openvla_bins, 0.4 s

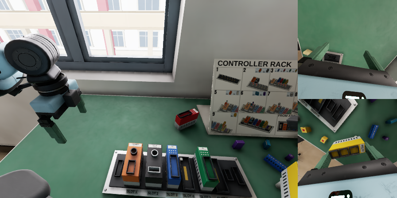R 358 193 290, -1 81 59, 60 -47 65, 95. L -231 73 389, 1 80 60, 7 -60 79, 110. Base. Camera 435, 0 -80 -60

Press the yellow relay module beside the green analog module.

48 105 150 129 65 81 198 128 128 128 128 128 128 254 128 128 128
